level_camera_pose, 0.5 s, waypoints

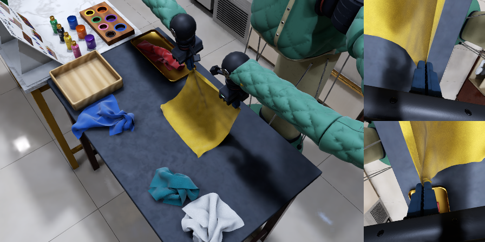R 35 936 938, 14 98 11, -78 17 -60, 2. L 192 917 734, 14 98 11, 78 -17 60, 2. Base. Camera 1104, 0 81 58, 100 0 0
R509734485514598511422517440002 L548729434514598511578483560002 B500500500

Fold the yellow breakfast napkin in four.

R515742489518597514423522441005 L554737439517598513577478559000
